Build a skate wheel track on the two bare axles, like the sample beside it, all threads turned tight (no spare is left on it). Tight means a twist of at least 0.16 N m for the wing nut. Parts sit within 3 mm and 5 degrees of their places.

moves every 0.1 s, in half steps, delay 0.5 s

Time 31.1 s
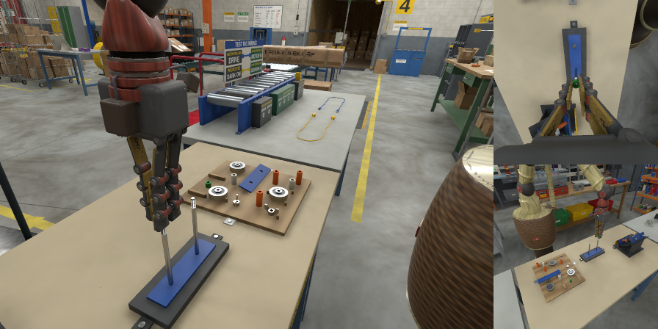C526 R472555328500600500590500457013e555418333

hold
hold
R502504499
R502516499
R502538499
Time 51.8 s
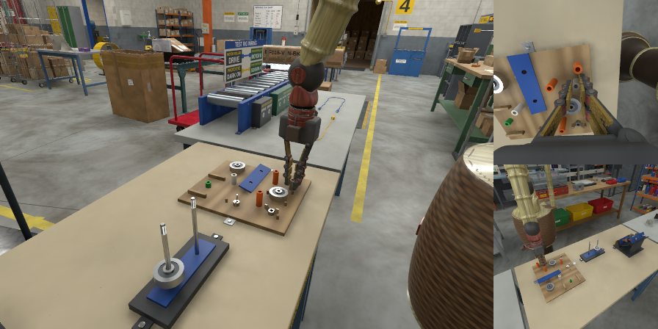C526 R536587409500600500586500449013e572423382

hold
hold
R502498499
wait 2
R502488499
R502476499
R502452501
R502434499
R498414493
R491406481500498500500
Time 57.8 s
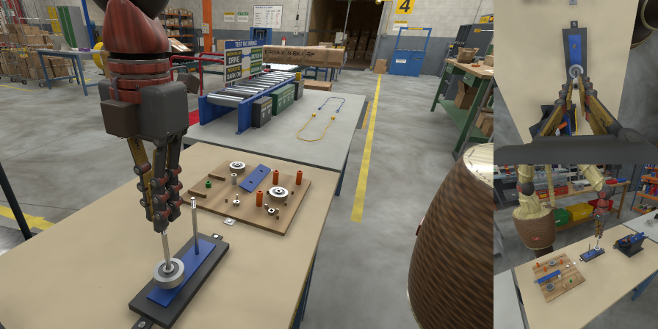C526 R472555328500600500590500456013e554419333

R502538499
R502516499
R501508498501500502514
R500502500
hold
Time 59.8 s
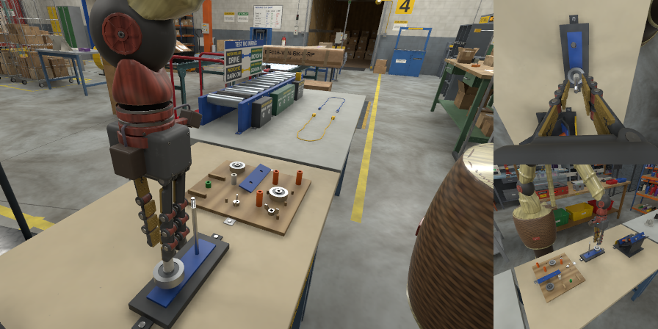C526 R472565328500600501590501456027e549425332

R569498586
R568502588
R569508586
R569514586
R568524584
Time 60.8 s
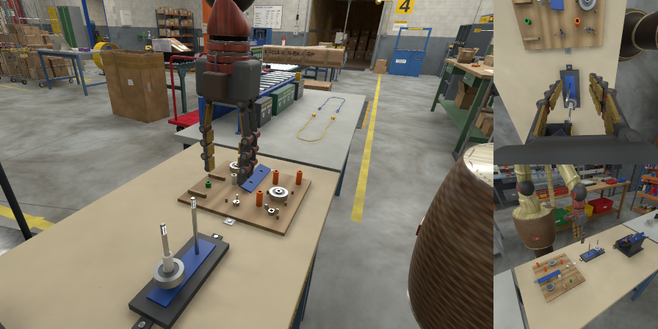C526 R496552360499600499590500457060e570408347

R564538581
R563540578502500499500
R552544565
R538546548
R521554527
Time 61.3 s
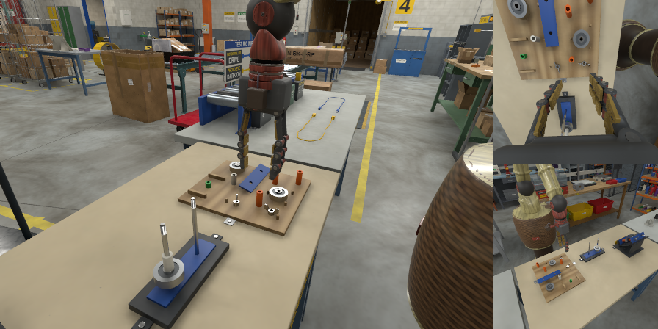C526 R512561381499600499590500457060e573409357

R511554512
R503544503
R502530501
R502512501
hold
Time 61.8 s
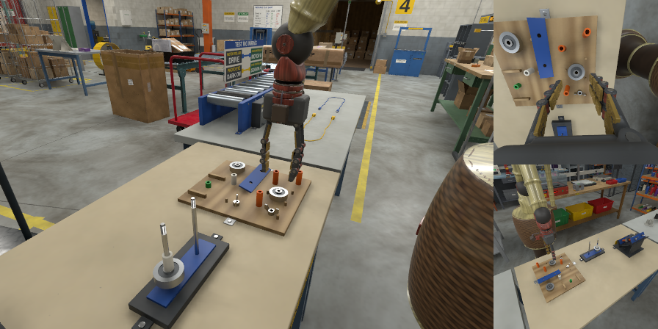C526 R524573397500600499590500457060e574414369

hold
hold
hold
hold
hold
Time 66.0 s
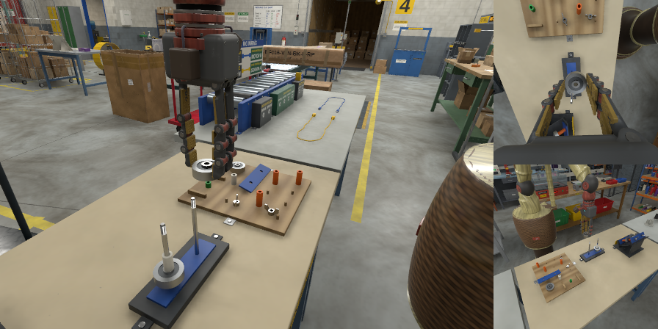C526 R483543343501600501590500457047e566409338

R499526496
hold
R504500499
hold
hold
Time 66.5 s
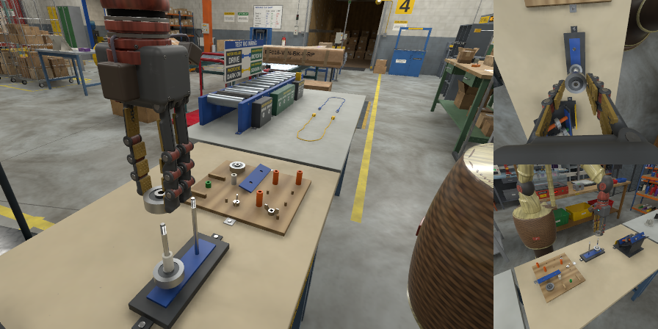C526 R473547329500600500590500457047e558415333

R502502501
R503504503
R504506501
R504502501
R504504499
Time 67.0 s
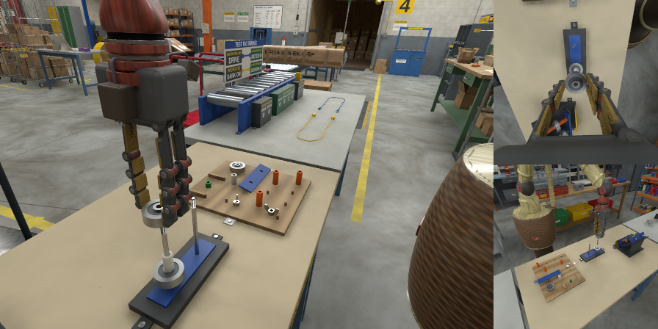C526 R472551328500600500590500457047e557417333

R502506499
R502508499
R502506501
hold
hold
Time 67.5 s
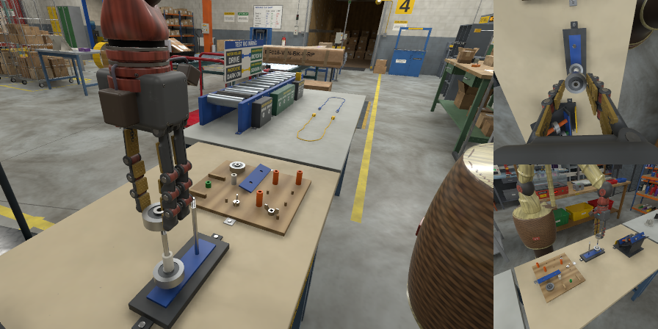C526 R472552328500600500590500457047e556417333

hold
hold
hold
hold
hold
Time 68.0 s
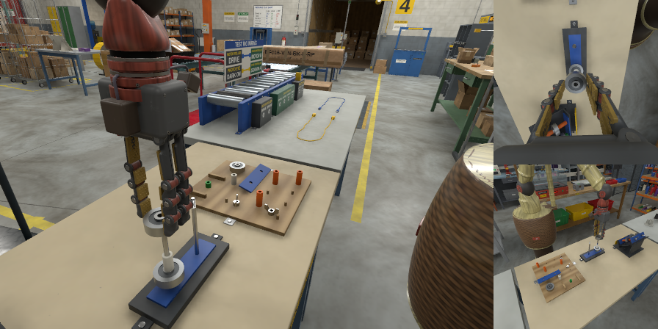C526 R472555328500600500590500457047e555419333

R504504499
R504514499
R502534501
R502548501
R502550501
R502538499
R502522499
R502512499500500500513
hold
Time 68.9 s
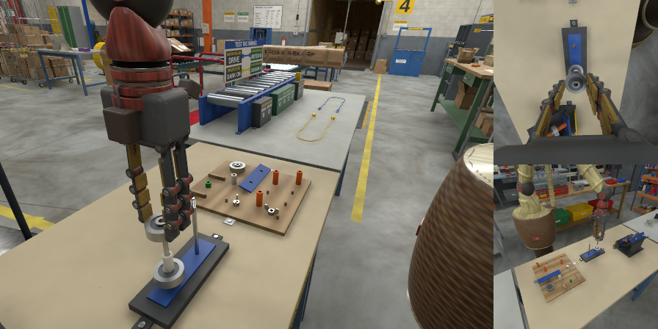C526 R472558328500600500590500457047e553420333

hold
hold
hold
R504496501
hold
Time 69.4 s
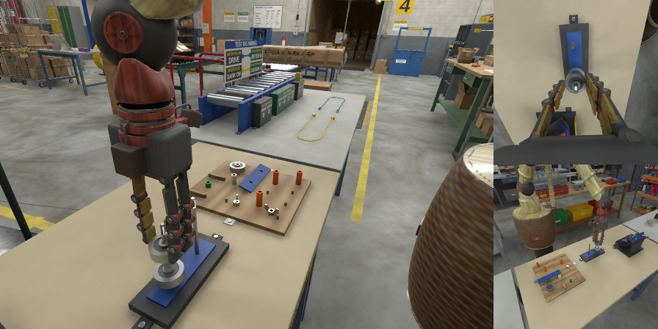C526 R473568328500600500590500457047e549425333

hold
hold
R504486499
R504472499
R502448501
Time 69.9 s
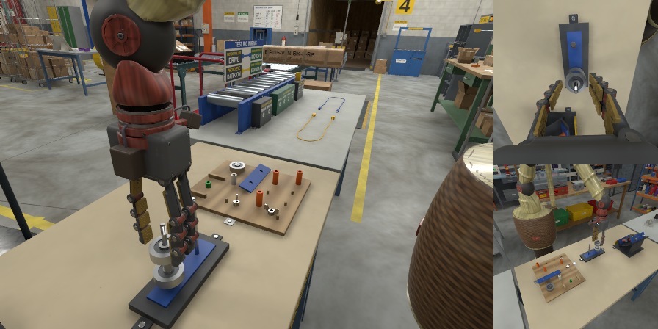C526 R472568328500600500590500457060e549426333

R503430503500500500467
R504420516
R508424531
R507450562
R508476588
R509494607
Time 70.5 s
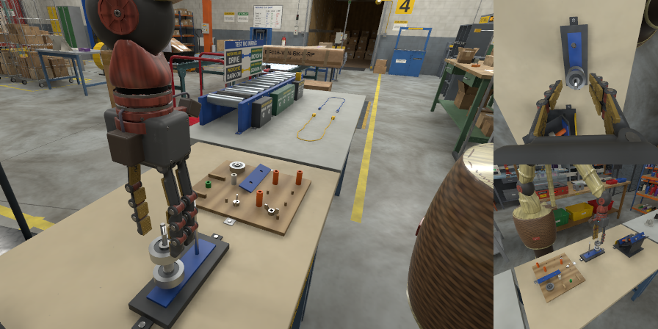C526 R472562328500600500590500457060e551423333

R510500611
R512506610502500501500
R511514607
R512522605
R510530605
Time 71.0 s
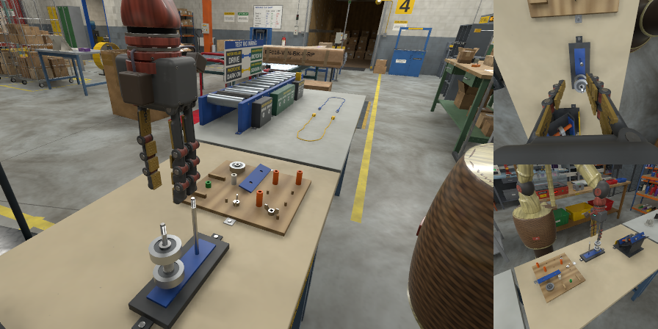C526 R473549342500600499590500457042e557416339

R510536605
R510538603
R510540603
R511538601
R511538599
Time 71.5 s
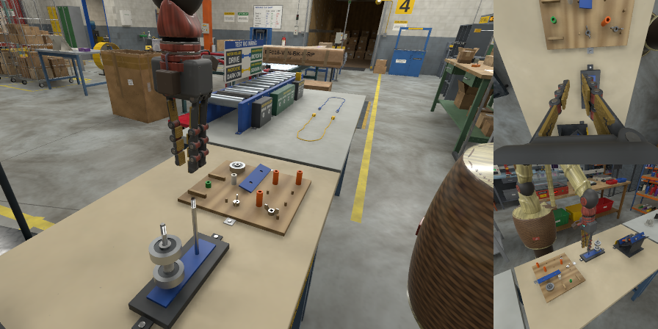C526 R475553370500600499590500457027e557418352

R509540592
R507546571
R506550545
R505554520
R504554507
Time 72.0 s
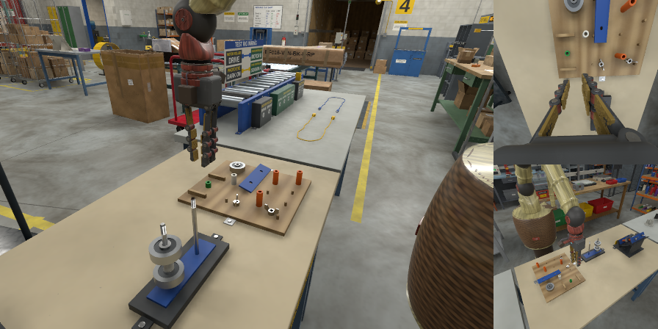C526 R477564396500600499590500457027e553426366

R504546501
R502530501
R502512501
hold
hold
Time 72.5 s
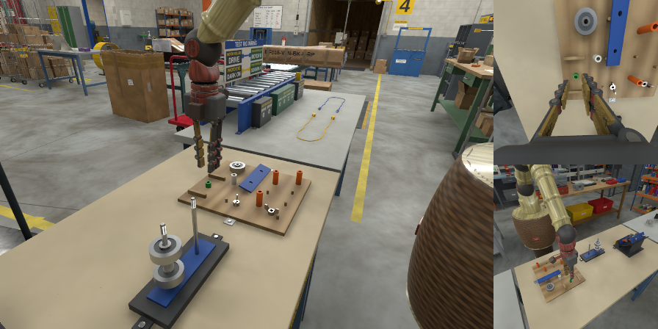C526 R478577410500600499590500457027e549436376

R502494499
hold
hold
hold
hold
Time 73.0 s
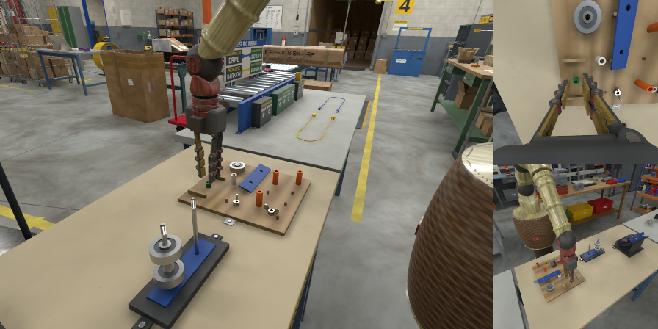C526 R478584410500600500590500457027e547441377

R502502499
R502508499
R502518499
R502522501
R502520499
R502512499500500500482
R502504499
R504500499
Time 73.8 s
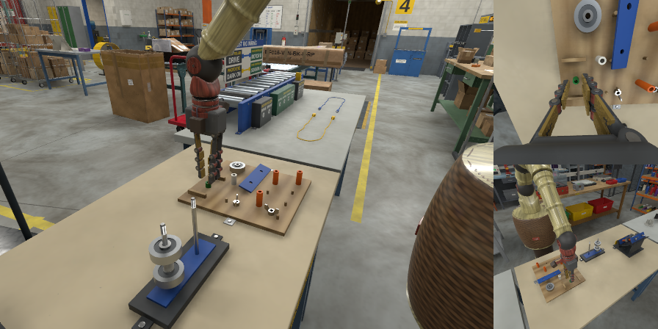C526 R478585409500600500590500457027e547441377

hold
hold
R502496501
hold
hold
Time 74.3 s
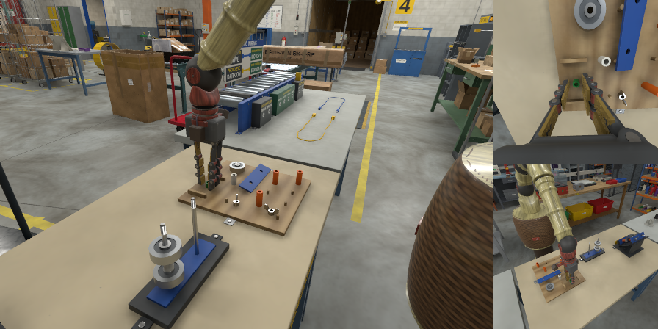C526 R477589409500600500590500457027e545445378

hold
R504486499500500500494
R504474499
R502450501
R502432499
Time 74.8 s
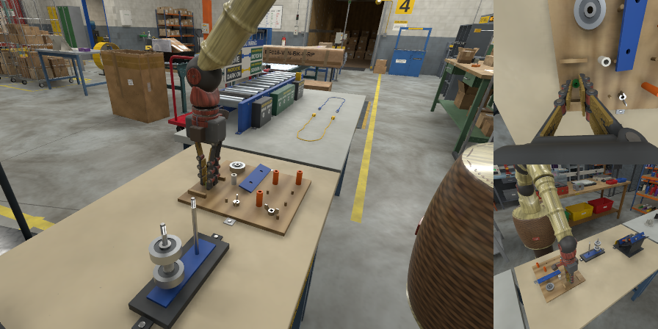C526 R477589409500600500590500457014e545445378

R503408490
R503400474
R499408446
R496428418
R495442401
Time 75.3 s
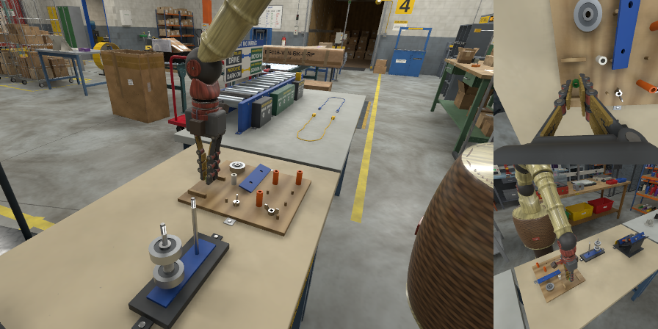C526 R477583409500600500590500457014e547442377

R497448395
R497448395
R498450398
R496450397
R495454395
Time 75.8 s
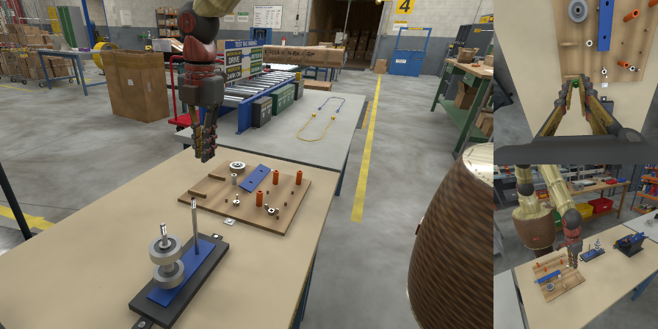C526 R477563397500600501590500457013e553427368

R496460391
R496468389
R494476388
R494484388
R495494393
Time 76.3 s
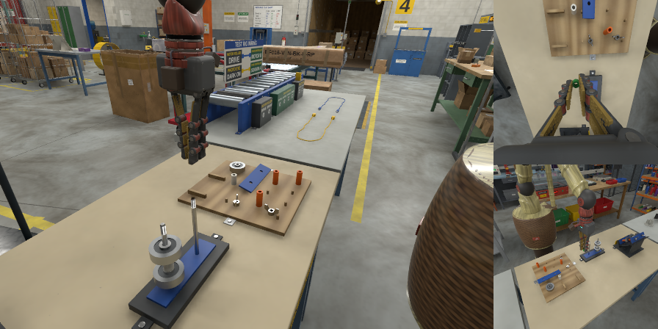C526 R475550368500600501590500456013e558417351

R497502401498500501500
R498518427
R499530452
R502534480
R502528492
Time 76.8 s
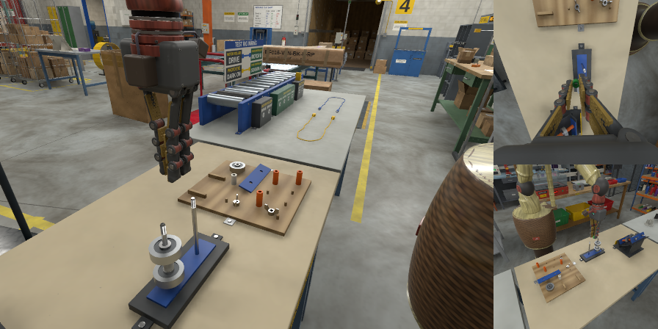C526 R473545342500600501590500457013e560414340

R504514499
hold
hold
R502500501
R500504500
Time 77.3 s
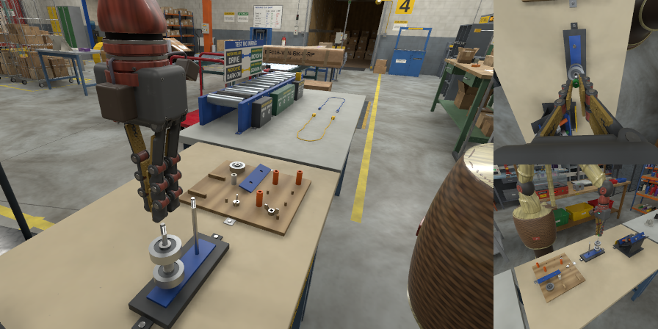C526 R472552328500600500590500457013e556418333

R500506500
R502504501
R504504501
R504506499
R504508499
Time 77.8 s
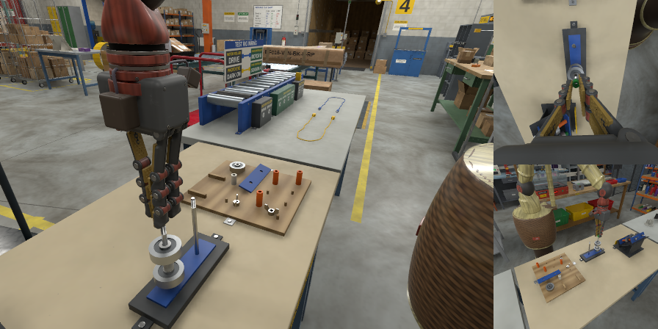C526 R472553328500600500590500457013e556418333

R504506499
hold
R504508501
hold
hold
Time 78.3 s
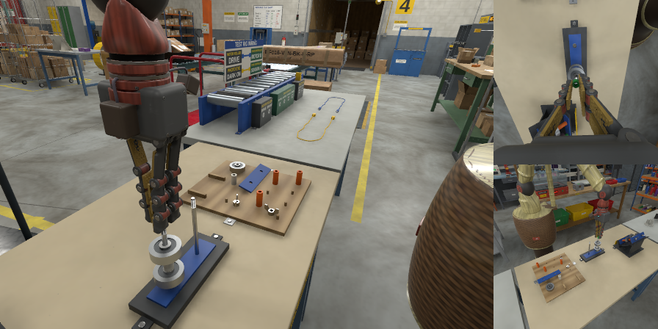C526 R472555328500600500590500457014e555419333

R504498499
R504490499
R503486497
R503486497
R505494497
R504500499
